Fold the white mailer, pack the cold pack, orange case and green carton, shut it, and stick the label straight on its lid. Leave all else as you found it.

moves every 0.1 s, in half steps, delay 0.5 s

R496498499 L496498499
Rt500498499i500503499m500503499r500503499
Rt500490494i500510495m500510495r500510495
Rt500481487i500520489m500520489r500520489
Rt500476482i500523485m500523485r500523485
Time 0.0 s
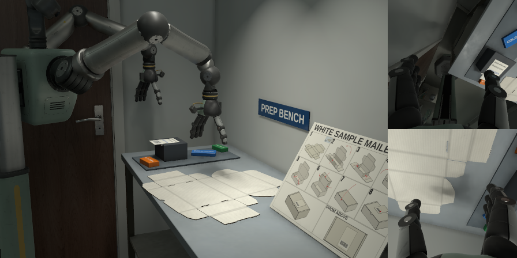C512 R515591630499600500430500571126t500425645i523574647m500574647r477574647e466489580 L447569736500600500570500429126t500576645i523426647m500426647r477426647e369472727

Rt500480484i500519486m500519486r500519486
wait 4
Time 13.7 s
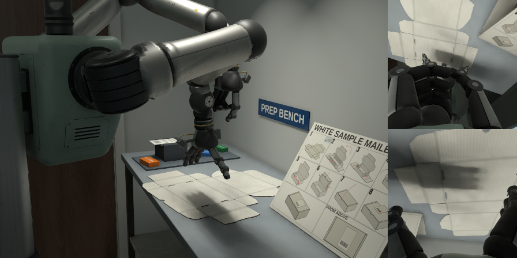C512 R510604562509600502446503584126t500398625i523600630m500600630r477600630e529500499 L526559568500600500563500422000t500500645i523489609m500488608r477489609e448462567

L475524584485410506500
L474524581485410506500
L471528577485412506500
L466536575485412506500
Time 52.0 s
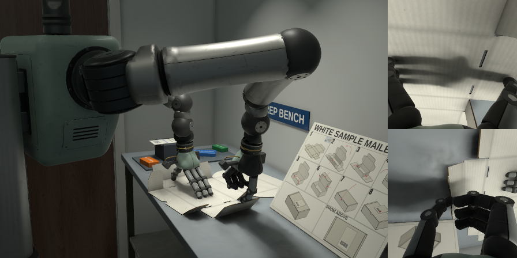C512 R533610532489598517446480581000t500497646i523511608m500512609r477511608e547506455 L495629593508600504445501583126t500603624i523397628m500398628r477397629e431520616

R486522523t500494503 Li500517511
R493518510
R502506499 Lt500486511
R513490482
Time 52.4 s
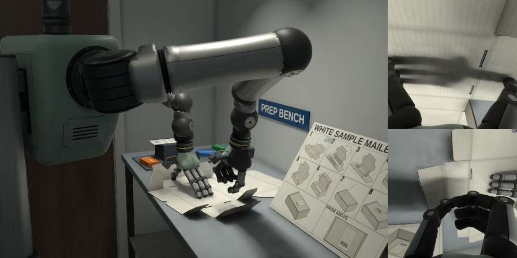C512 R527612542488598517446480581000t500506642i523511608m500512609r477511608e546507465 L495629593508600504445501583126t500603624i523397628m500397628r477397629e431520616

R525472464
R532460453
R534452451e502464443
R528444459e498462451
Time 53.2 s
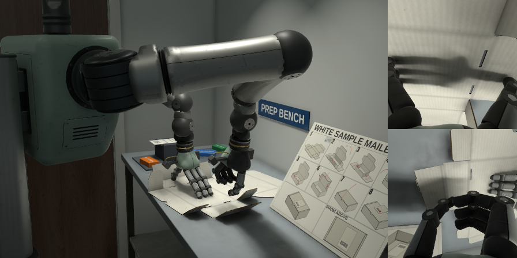C512 R529609537489598517446479581000t500500645i523511608m500512609r477511608e547504457 L495629593508600504445501583126t500603625i523397628m500398628r477397629e431520616

hold
hold
hold
R501500502
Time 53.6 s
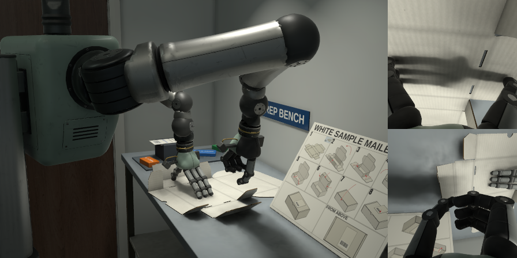C512 R533599531488598517446479581000t500500645i523511608m500512609r477511608e546500451 L495629593508600504445501583126t500603625i523398628m500398628r477397629e431520616

R501500504 Lt500485510
hold
R501502504
hold
Li500517512
R513506515503500497500
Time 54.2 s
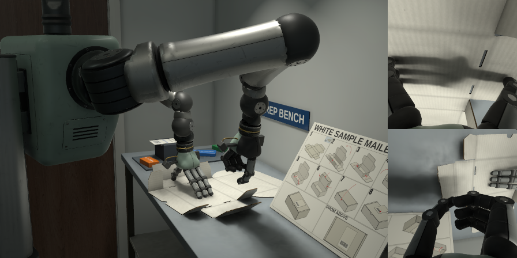C512 R533599532488598517446479581000t500500645i523511608m500512609r477511608e546500451 L495629593508600504445501583126t500603625i523397628m500398628r477397629e431520616

R540518543513504494500 Lt500486510i500518512
R561528566519506492500
R571534573522506489500e504530522
R562540563520504490500e503532524
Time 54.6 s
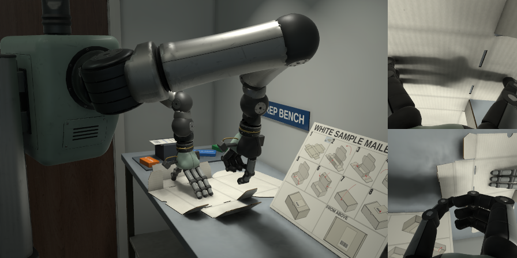C512 R534600532489598517446479581000t500500645i523511608m500512609r477511608e546500451 L494629593508600504445501583126t500602625i523397628m500397628r477397629e431520616

R539554541513504494500e504540520 Lt500487510
R520566519508502498500e503544518 Li500519513
R509574508e501542518
R503560503e500536515 Li500520513
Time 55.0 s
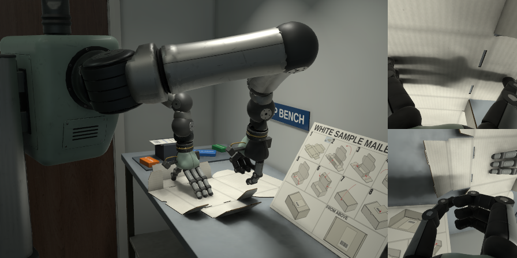C512 R545605544495596529447473580000t500500645i523511608m500512609r477511608e547505455 L494629593508600504445501583126t500602625i523397628m500397628r477397629e431520616

R498530501 Lm500501501
R497506505
R490498515
R484498525
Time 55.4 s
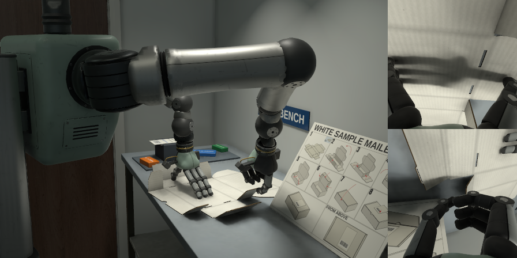C512 R551618550497594535447469579000t500500645i523511608m500512609r477511608e548513459 L495629593508600504445501583126t500602625i523397628m500397628r477397629e431520616

R481498528 Li500520513
R480488531
R475472536
R472464541 Li500521513
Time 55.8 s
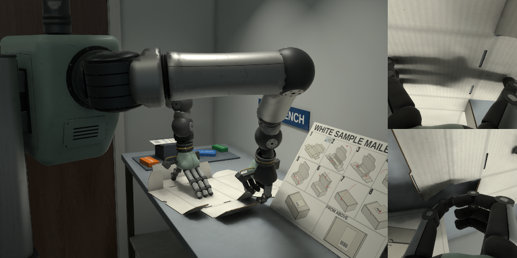C512 R550622551498594535447469579000t500500645i523511608m500512609r477511608e548516461 L495629593508600504445501583126t500602625i523397628m500397628r477397629e431520616

R469470544
R470482546e486488546 Lm500502502
R468496549
R470508548t500501500
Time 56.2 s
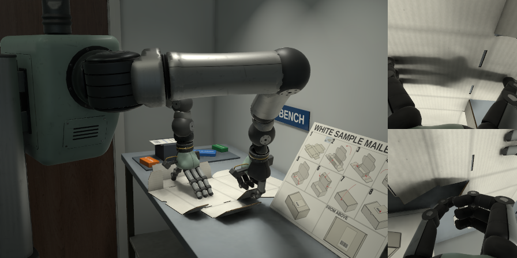C512 R545619558498594535447469579000t500500645i523511608m500512609r477511608e547515466 L495629593508600504445501583126t500602625i523397628m500397628r477397629e431520616

R471522544
R474532539 Lm500502501
R480544531
R487542520
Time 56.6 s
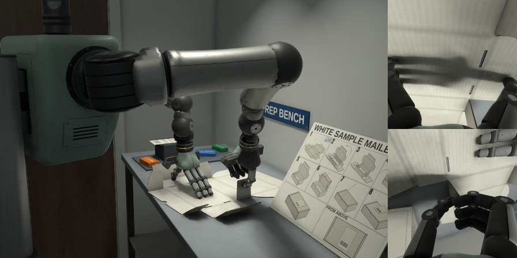C512 R539614568498594535447469579000t500499645i523511608m500512609r477511608e544513475 L495629593508600504445501583126t500603625i523398628m500397628r477397629e431520616

R496526507t500501499
R506492492 Lt500486511
R514456477t500499501e511466474
R526428459e519446451
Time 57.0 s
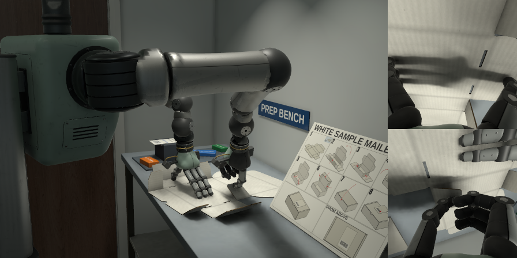C512 R533621576498594535447469579000t500500645i523511608m500512609r477511608e541518484 L495629593508600504445501583126t500603625i523398628m500398629r477397629e431520616

R534424438t500499501
R519442424497500503500
R484472415495498506500
R453494412494496508500e515488429
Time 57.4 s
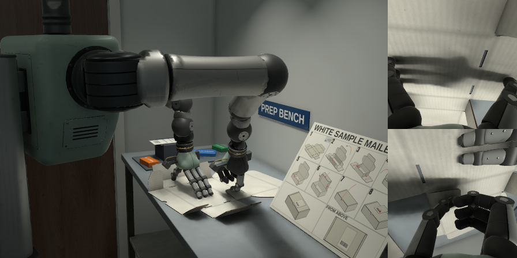C512 R534619575498594535447469579000t500501644i523511608m500512609r477511608e541517483 L495629593508600503445502583126t500603624i523398629m500398629r477397629e431520616

R441502411494496508500e511494436 Lm500500499
R439504412492496509500e508498441
R437506412492496509500e506500442 Li500519512m500499499
R437506412494498508500e503502441 Lt500485511
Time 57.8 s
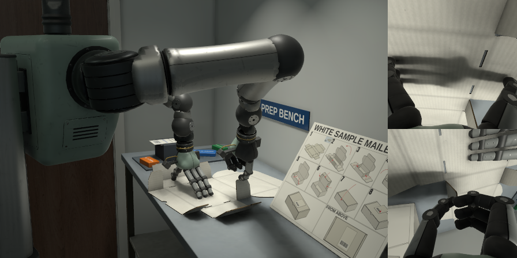C512 R536607559496594534448469579000t500500645i523511608m500512609r477511608e546509467 L495629593508600504445502583126t500603625i523398629m500398629r477397629e431520616

R437506412495498510500e500504444
R447516426494496508500 Lm500499499
R463538450495496506500
R480558475 Lm500499499
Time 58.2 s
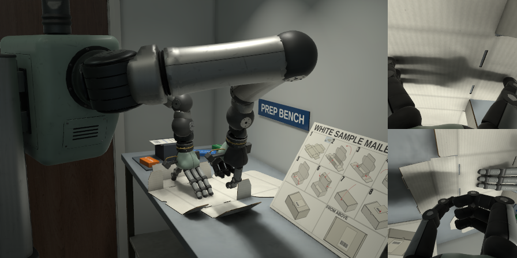C512 R521608537489595529447469579000t500500645i523511608m500512609r477511608e548508453 L495629592508600503445502583126t500603625i523398629m500399629r477397629e431520616

R493570492499500502500
R500562500 Li500518512
R501532504 Lm500498499
R496508507
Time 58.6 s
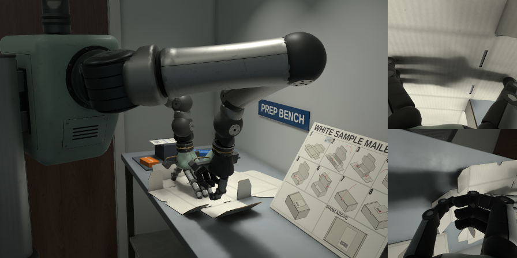C512 R511613523484595526447469579000t500500645i523511608m500512609r477511608e548510443 L495629593508600504445502583126t500603625i523398629m500398629r477397629e431520616

R489496518e500492523
R484494525 Li500519513
R483494528 Lm500501500
R479488529
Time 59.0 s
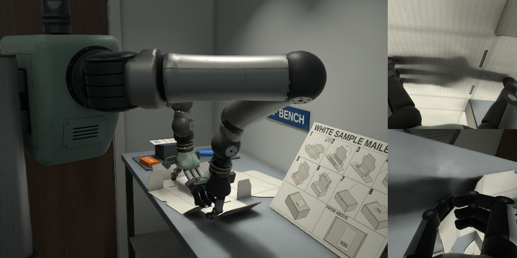C512 R510623522483595526447469579000t500500645i523511608m500512609r477511608e549518444 L495629593508600504445501583126t500603625i523397628m500397628r477397629e431520616

R477470536 Lm500502501
R472460541 Li500520514
R469466544
R468478547 Lm500501500
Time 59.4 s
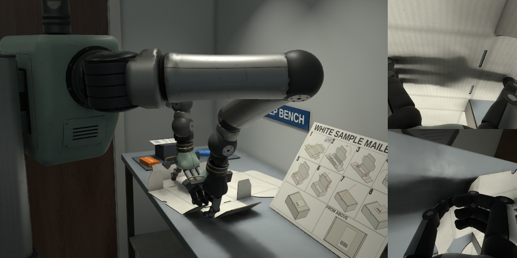C512 R508622527483595526447469579000t500500645i523511608m500512609r477511608e549517450 L495629593508600504445501583126t500602625i523397628m500396627r477397629e431520616

R469490551e488494560 Lt500486510i500521514
R468506549t500500499e487498562 Lm500501500
R470520548e484514561
R474532541t500501499e486526552
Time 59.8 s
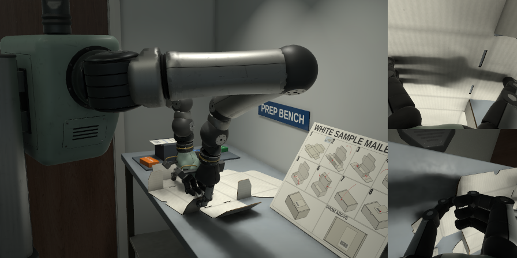C512 R502616535483595526447469579000t500500645i523511608m500512609r477511608e548514459 L495629593508600504445501583126t500602625i523397628m500397628r477397629e431520616

R478544533e488538543
R486540523e492530529
R494528508e496518514
R507492494 Li500521514m500499499
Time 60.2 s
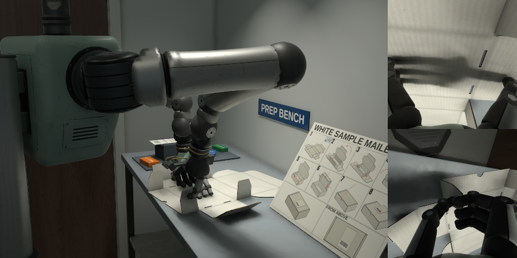C512 R495616546483595526447469579000t500499645i523511608m500512609r477511608e545514472 L495629593508600504445501583126t500602625i523397628m500398629r477397629e431520616

R516454477
R528428461t500498501
R538428445
R553448441498500501500t500499501e514458419
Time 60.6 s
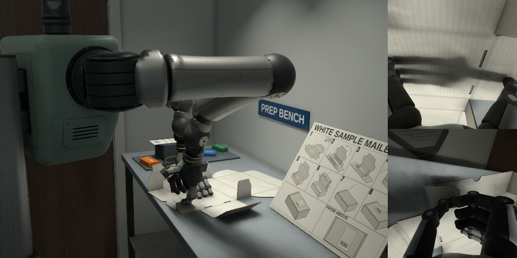C512 R492623550483595526447469579000t500502643i523511608m500512609r477511608e543519479 L495629593508600504445501583126t500602625i523397628m500399629r477397629e431520616

R572472446496500499500 Lt500487510i500522514
R585490454493500498500 Lm500499499
R588500460493500496500
R593504462494500495500
